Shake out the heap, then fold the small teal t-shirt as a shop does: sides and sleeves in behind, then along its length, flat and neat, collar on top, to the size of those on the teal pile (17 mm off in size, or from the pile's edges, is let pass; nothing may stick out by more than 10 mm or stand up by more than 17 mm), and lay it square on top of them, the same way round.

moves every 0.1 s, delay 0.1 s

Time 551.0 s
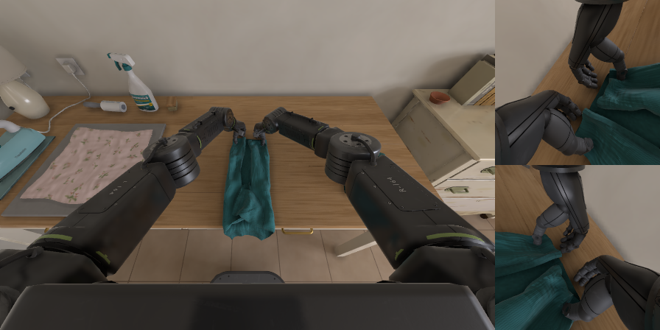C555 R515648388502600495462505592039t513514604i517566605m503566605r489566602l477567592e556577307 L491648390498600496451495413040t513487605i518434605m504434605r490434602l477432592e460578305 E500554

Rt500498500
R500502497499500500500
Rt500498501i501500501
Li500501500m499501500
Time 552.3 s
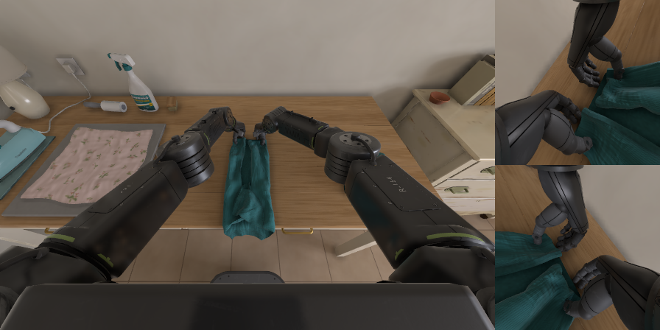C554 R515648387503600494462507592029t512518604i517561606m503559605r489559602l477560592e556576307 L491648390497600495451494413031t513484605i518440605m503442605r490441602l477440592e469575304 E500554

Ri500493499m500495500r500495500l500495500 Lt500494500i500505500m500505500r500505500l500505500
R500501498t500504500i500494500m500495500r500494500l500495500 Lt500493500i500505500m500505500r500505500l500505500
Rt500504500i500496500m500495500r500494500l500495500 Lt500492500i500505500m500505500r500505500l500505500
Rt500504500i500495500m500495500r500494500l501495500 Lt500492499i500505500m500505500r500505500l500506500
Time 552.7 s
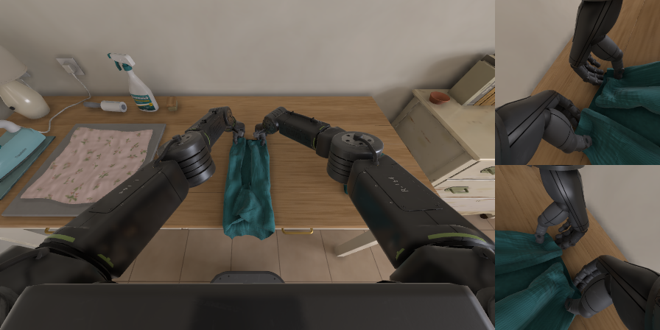C554 R515648387503600493462507592018t512522604i517553605m503552605r489552602l476553592e557576307 L491648389497600495451494413022t513482605i518446605m503448605r490447602l477446592e470575304 E500554

Rt500505500i500494500m500495500r500494500l501494500 Lt500491499i500506500m500505500r500505500l500506500
Rt500506500m500495500r500494500l500494500 Lt500496499i500506500m500505500r500506500l500506500
Rt500507500i500494500m500495500r500494500l500495500 Li500506500m500506500r500506500l501506500
Rt500508500i500493499m500495500r500494500l500494500 Li500507499m500506499r500506500l501506500
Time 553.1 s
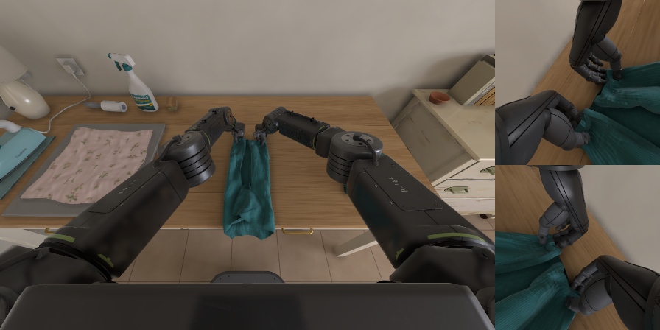C554 R515648387503600493462507592011t512524605i518547606m503547605r489544603l477546592e557576307 L491648389497600495451494413011t512477605i518453606m503454606r490454603l476453592e470575304 E500554

Rt500503499i500492498m500494500l500495500 Li500507499m500506500r500506500l500505500
Ri500493498m500494499 Lt501495499i500503499m500501499
Rt501517496i499493498m501496498 Lt502480494i499509496m501504497
Rt503530489i498488495m501495496 Lt504467487i498515493m501508495
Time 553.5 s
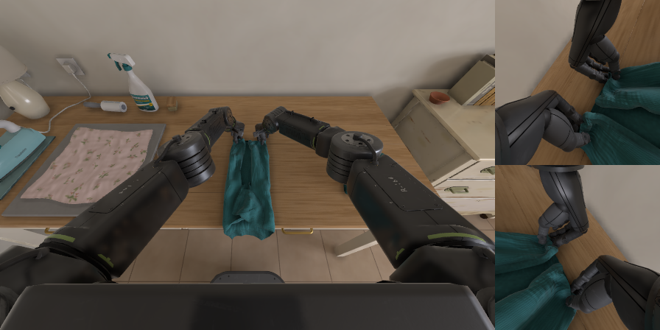C554 R515648387503600493462507592004t512525605i518541605m503541606r489539603l476540592e557576307 L491648389497600495451494413006t512478605i518459605m503459606r490461603l476460592e469575304 E500554

Rt505540479i498482490m501492494 Lt505463482i498517491m501510495
Rt505538478i496480489m501490494 Lt505463481m502511494
Li498518490
Rt506536479 Lt505463481m502512494
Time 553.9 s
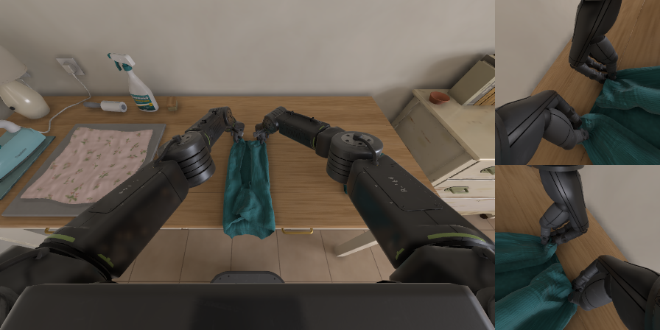C554 R515648387503600493462507592000t512532604i519541605m504542605r489538603l477540592e557576307 L491648389497600495451494413000t512473604i517461604m503460605r490462603l476460592e469575304 E500554

Li498519489m502512494
Li497520489
Lt505463480
R500499498501500500500 Li497521488
R501497497503500501500
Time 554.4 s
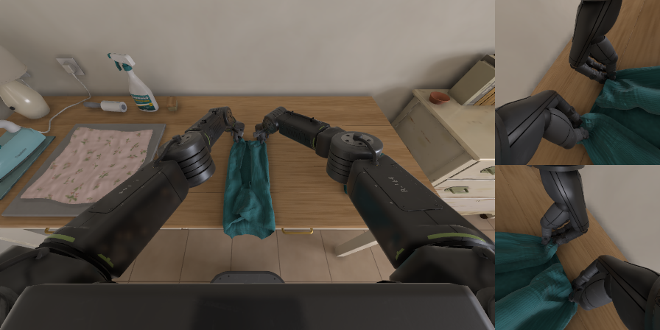C554 R515648387503600493462507592000t512532604i519542605m503542605r489538603l477540592e557576307 L491648389497600495451494413000t513473604i518460605m503460606r490462603l476460592e470575304 E500554

hold
hold
hold
hold
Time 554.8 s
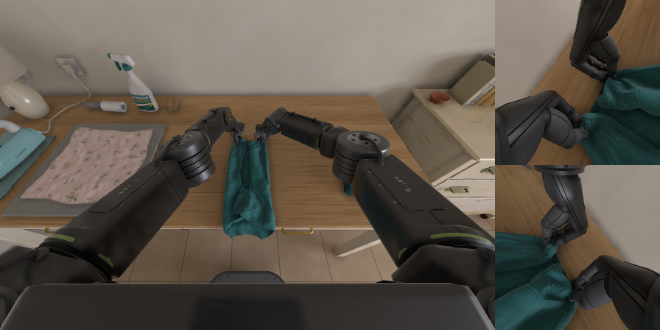C555 R515647386502600496462505593000t512533604i519542605m503542605r489538603l477540592e560576307 L491648389497600495451494413000t513473604i518460605m503460606r490462603l476460592e469575304 E500554

L500499498499500500500
R499498499 L500498498498500501500e471509504
R499496498 L499496497e462511506
R499493497 L498494496500500500500e458509505
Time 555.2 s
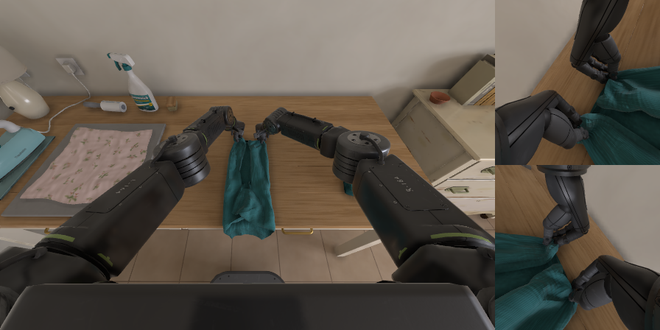C555 R515647386502600496462505593000t512533604i519542605m503542605r489538603l477540592e560576306 L491647390496600494451493413000t513473604i518460605m503460606r490462603l476460592e466575304 E500554

R500489496502500501500 L498488496503500498500e453506503
R501486494504500502500 L498485492506500497500e446503502
R501485493506500502500 L499485489507500496500
R500486492506500502500 L500486487507500495500
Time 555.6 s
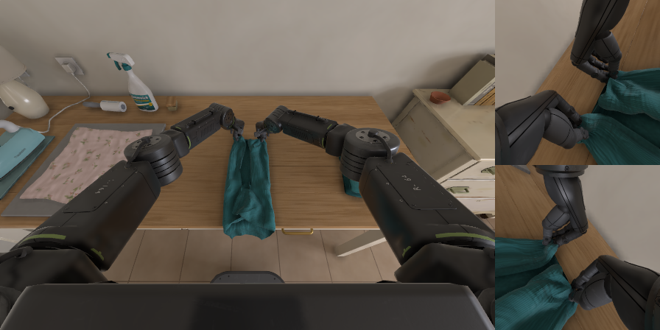C555 R515644385501600498462502593000t512533604i519542605m503542605r489538603l477540592e564574306 L490644389497600497451496413000t513473604i518460605m503460606r490462603l476460592e451578306 E500554

R500488492505500502500 L500488488505500496500
R500490493504500502500 L500489491504500497500
L500493494
R500496497 L501496496
